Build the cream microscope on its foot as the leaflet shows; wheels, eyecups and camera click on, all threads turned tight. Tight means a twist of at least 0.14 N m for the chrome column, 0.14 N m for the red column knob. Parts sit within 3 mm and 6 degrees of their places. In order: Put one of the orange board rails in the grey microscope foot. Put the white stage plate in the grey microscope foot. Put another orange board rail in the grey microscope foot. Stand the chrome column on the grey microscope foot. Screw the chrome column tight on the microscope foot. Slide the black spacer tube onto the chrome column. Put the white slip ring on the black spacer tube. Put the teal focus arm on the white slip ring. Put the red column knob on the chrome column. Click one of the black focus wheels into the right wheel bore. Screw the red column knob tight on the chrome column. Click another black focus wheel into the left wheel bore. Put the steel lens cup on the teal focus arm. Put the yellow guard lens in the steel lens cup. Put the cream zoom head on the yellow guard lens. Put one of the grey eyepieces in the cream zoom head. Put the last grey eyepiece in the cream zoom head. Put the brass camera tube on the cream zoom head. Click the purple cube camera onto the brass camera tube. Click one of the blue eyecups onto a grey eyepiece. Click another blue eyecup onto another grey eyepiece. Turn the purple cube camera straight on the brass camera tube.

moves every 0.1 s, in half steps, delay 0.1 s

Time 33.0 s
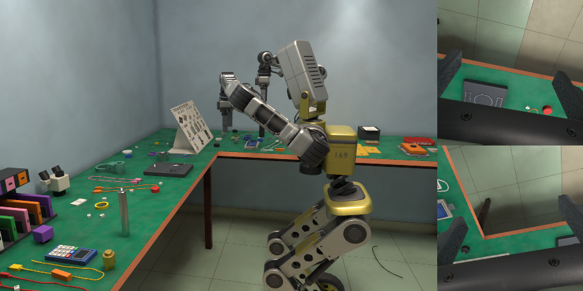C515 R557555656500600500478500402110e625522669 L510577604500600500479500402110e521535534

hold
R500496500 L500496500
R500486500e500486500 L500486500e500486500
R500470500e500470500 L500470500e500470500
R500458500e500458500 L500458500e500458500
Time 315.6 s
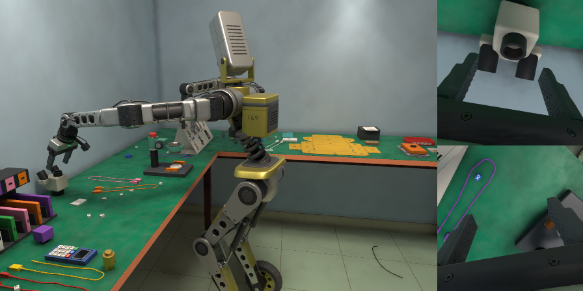C515 R459594676500600500560500420086e516534720 L332605563454587517466500406074e423548526

L487552502
L496554500
L498554499e497520512
L500554500e496520514
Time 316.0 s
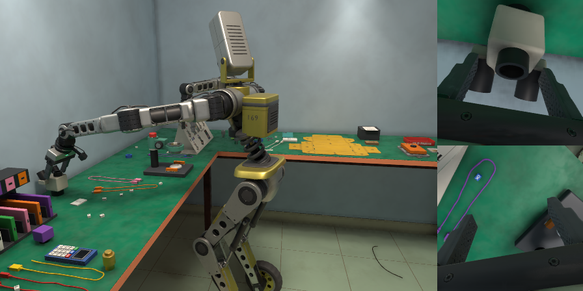C515 R459594676500600500561500420086e516534720 L330616563453587517466500406074e422553530

L503550499e497520512
L504550498
L504552498
L504554498496500491460
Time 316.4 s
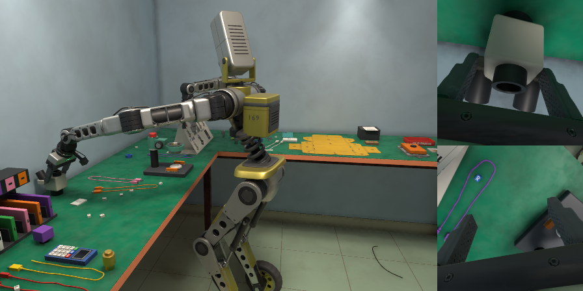C515 R460593676499600500561500420086e516534720 L330617563450584518466500406074e422554530

L504554498496500491460
L497534501499500495460
L503524499499500495490
L501524498499500495490
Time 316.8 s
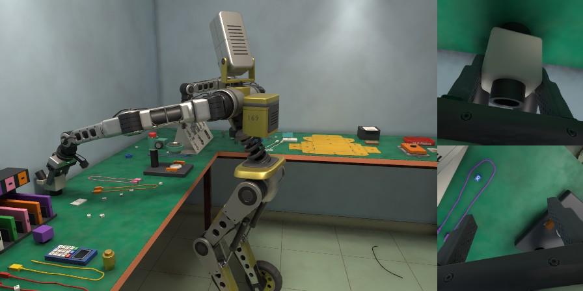C515 R459593676500600500560500420086e516534720 L330621563451586517466500406058e422555531

L501524498499500495490
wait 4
L501524498499500495516
hold
L500518500
hold
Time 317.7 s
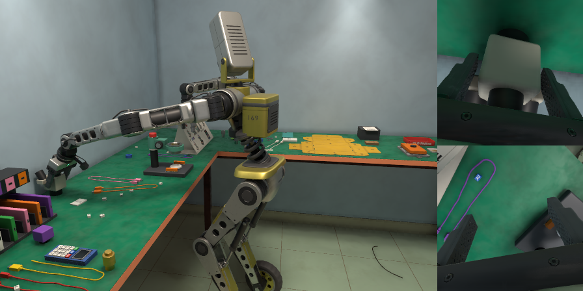C515 R459594676500600500560500420086e516534720 L330624563453587517466500406074e422556533

L503494499500500500500
hold
L500486500
L499460502
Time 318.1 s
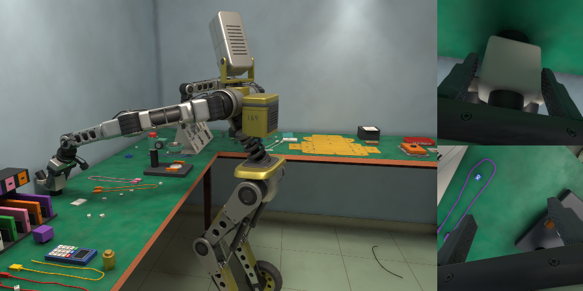C515 R459593676500600500560500420086e516534720 L330624563453587517466500406074e422556532

L500440500
L500434500
L503436499
L505436499
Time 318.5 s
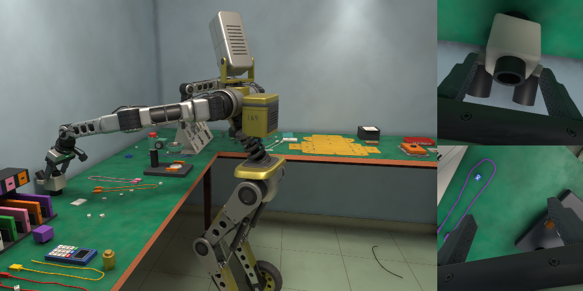C515 R459594676500600500560500420086e516534720 L330611563453587517466500406074e423550528

Re500500500 L527452493500500500536e516468461
L566480482499500497500
L586502476
L581508480499502497500
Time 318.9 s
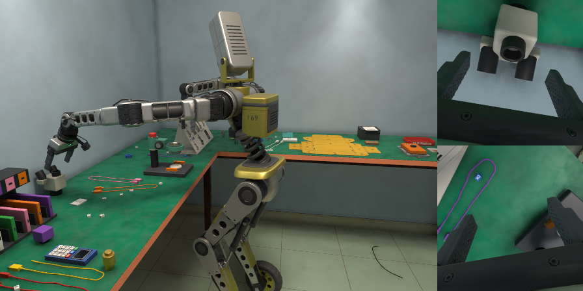C515 R459594676500600500560500420086e516534720 L340603561454587516467500406110e429545515

L555508488
L526506494
hold
hold
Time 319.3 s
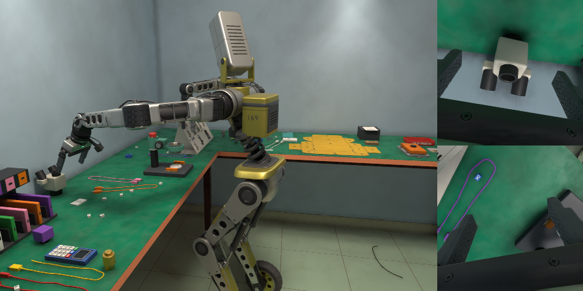C515 R459594676500600500560500420086e516534720 L350604558455588517466500406110e433545509

hold
hold
L464496510500500500464
L427492518501498503500
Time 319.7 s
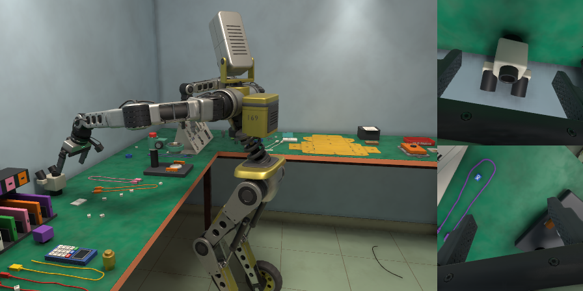C515 R459593676500600500561500420086e516534720 L347604559455588517466500406104e432545511

L409494526
L412502525501498503500
L437522517
L467542509
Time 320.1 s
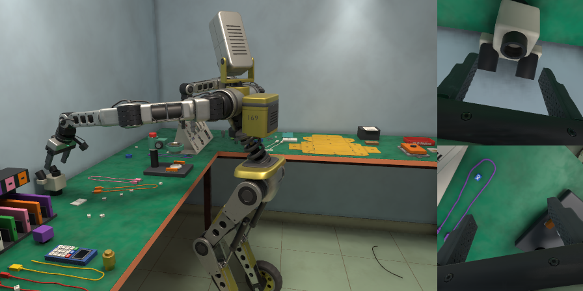C515 R459594676500600500560500420086e516534720 L330605564453587517467500406074e422548529

L487552502e490518529
L497554501e495518516
L500554500
L500554500
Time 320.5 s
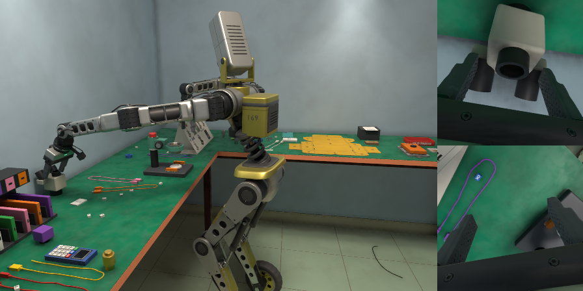C515 R459594676500600500561500420086e516534720 L328616564453586517467500406074e421553534

L501550498
L502550497
L504554498
L505554496495500493460
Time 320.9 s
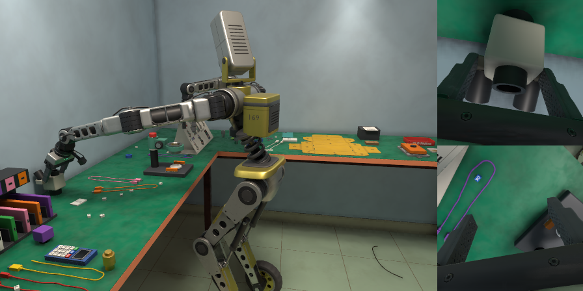C515 R460593676499600500561500420086e516534720 L327617564449584518467501406074e421555534

L506554497494500490460
L505552496494500490460
L503522499495500493490
L504522498497500494490
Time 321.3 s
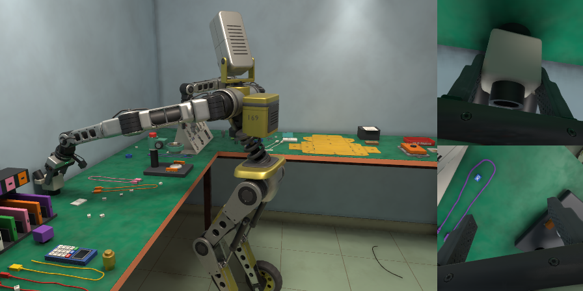C515 R459594676500600500560500420086e516534720 L328621564450585517467500406058e421556535

L504522498497500494490
hold
hold
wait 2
L504522498497500494516
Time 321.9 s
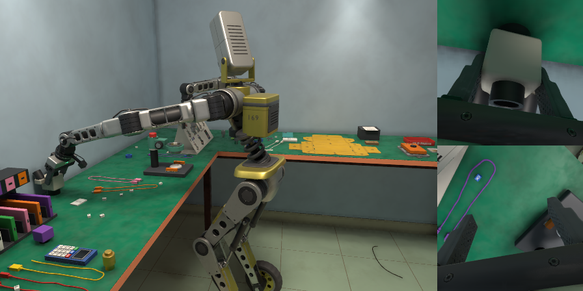C515 R459593676500600500560500420086e516534720 L328621564451585517467500406058e421556535

hold
hold
hold
hold
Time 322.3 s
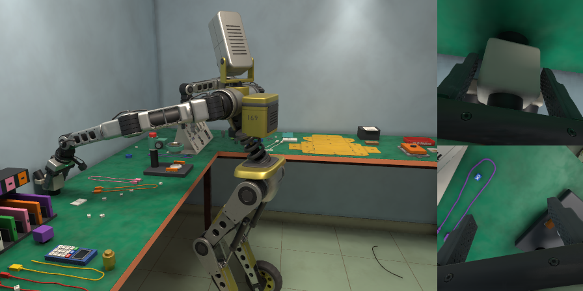C515 R459594676500600500560500420086e516534720 L328624564453587516467500406074e421557536

hold
L499486502
L499460502
L500440500
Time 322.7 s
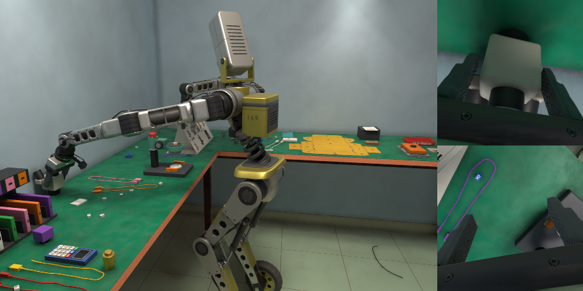C515 R459594676500600500560500420086e516534720 L328620564453587516467500406074e421555535

L501434498
L503434499
L505436499
L525452493500500500536e512468459
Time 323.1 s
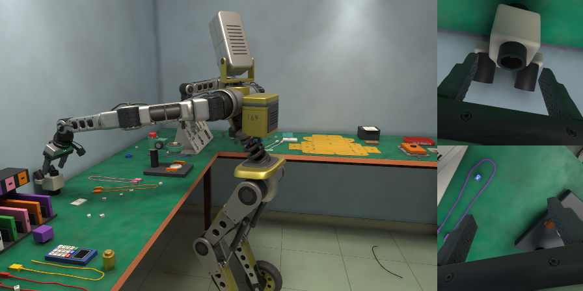C515 R459594676500600500560500420086e516534720 L329606564453587516467500406074e422548530

L560480484499500497500e530474425
Re500502500 L584502479e541482413
L581508480500500496500
L561508487500502496500
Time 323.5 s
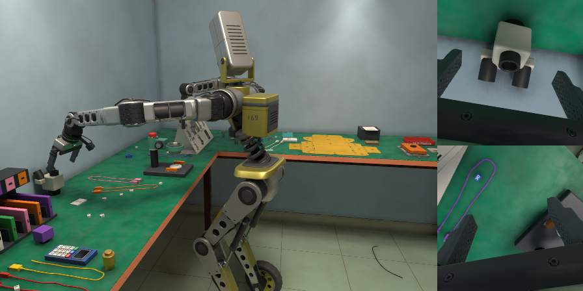C515 R459594676500600500561500420086e516534720 L343604560454588516467500405110e429544514

L532506493
hold
hold
hold
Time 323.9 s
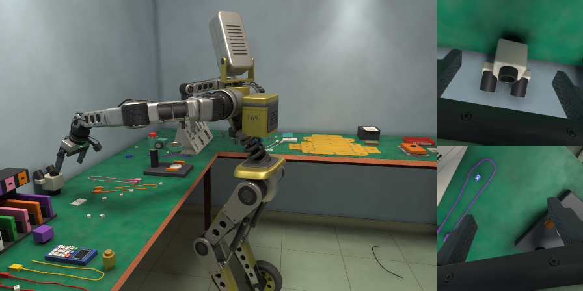C515 R459594676500600500560500420086e516534720 L347604559455588516467500406110e432544511

L500500500
L497500501500500500464
L470496508503498511500
L432492518508498526500
L409494526511498534500
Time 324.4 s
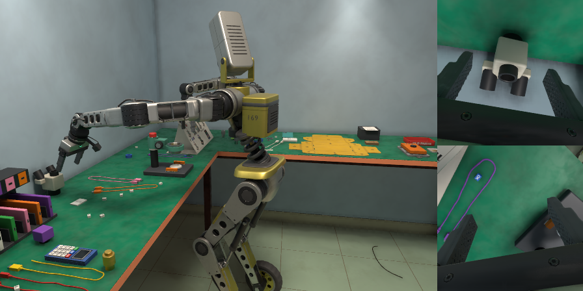C515 R459594676500600500560500420086e516534720 L343604560450585517467500406074e430545514

L404498526513498538500
L429514519510500527500
L463536509504500514500
L485550503
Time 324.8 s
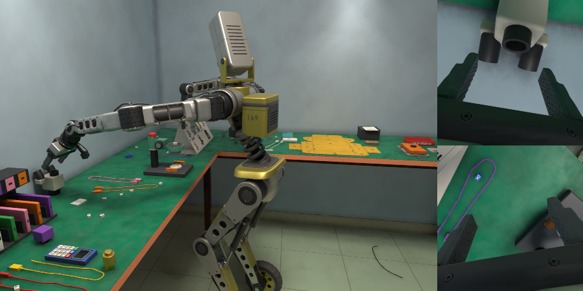C515 R459594676500600500560500420086e516534720 L326605565434572522468500405074e425550522

L496554500e495518516
L498554499e495518516
L500552500e495520516
L503548499
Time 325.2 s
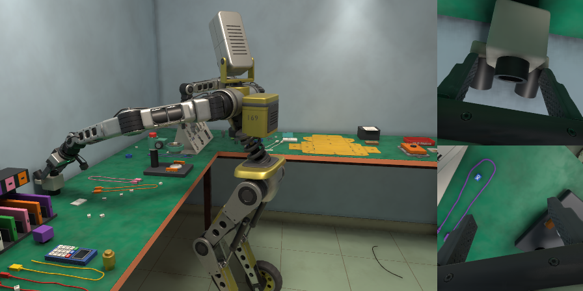C515 R459594676500600500560500420086e516534720 L325616565432570523468500405074e424554525

L501550498
L500548500
L500544500498500492460
L500544500496502491460
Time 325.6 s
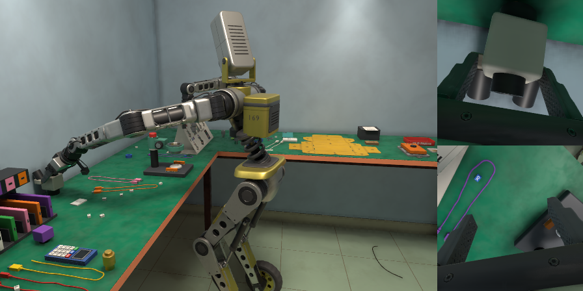C515 R460593676499600500561500420086e516534720 L325618565430567523469500405073e425556525

L499542502496502491460
L497540501497502494490
L497538501497502494490
L497538501497502494490
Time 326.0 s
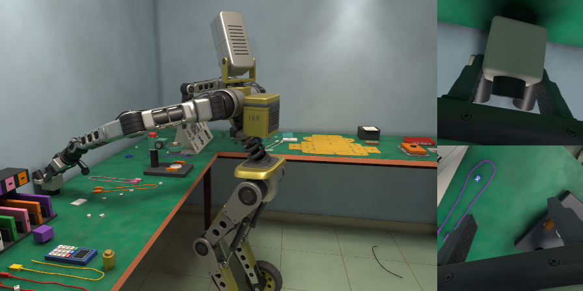C515 R460593676499600500560500420086e516534720 L326618565431568523469500405058e424556525

hold
hold
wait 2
L497538501497502494516
hold
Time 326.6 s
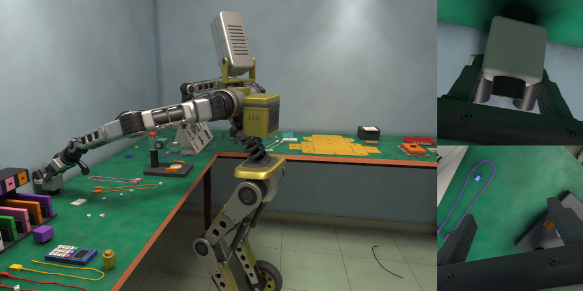C515 R459593676499600500560500420086e516534720 L326620564432570522469499405071e424557526

hold
hold
L500498500
hold
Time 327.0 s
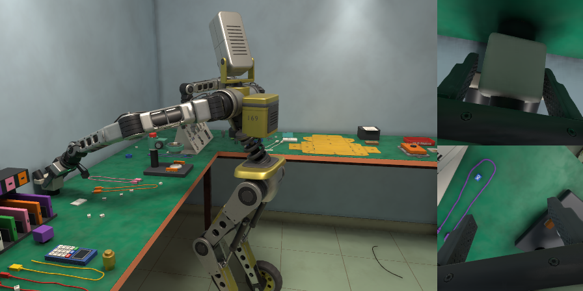C515 R459593676500600500560500420086e516534720 L325623565433571522468500405074e424557527

L500490500
L500468500
L499446502
L497434501
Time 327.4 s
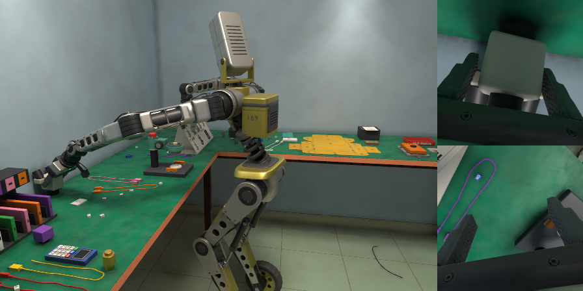C515 R459594676500600500561500420086e516534720 L326620565433571522468500405074e425555525

L498440503
L500444500
L511450497500500500536e508474479
L534474489501502498500e518476462
